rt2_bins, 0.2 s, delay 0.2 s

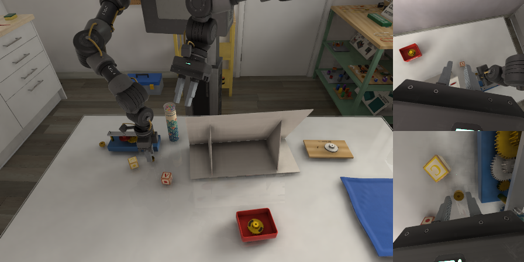R 506 -56 33, 0 0 -100, -96 -29 0, 35. L 540 124 344, 56 -16 -81, -28 -96 0, 29. Base. Camera 1126 356 758, -72 -24 -65, -27 96 -5

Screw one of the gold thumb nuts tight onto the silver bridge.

0 128 127 126 128 128 128 175 128 128 128 128 128 128 187 128 128 128
